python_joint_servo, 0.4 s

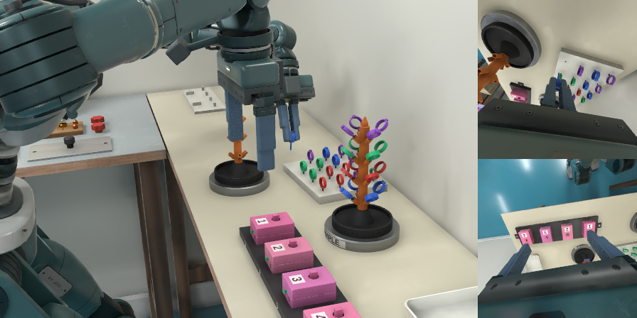R joints 1 102 14 126 -72 95 -142, 315 -362 227, 0 0 -100, 0 100 0, 110. L joints 78 22 -82 73 -79 71 137, 530 14 85, -7 -47 -88, 100 0 -8, 8. Torso joints 380. Base. Camera 73 -1092 515, 27 89 -37, 95 -31 -5
right.servo_j([0.012, 1.776, 0.248, 2.197, -1.251, 1.656, -2.478])
right.gripper.move(0.110)
left.servo_j([1.357, 0.393, -1.438, 1.278, -1.384, 1.242, 2.397])
left.gripper.move(0.008)
torso.move(0.380)
base.move(0.000, 0.000, 0.000)

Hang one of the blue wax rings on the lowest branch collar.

left.servo_j([1.362, 0.310, -1.402, 1.100, -1.189, 1.469, 2.377])
left.gripper.move(0.005)
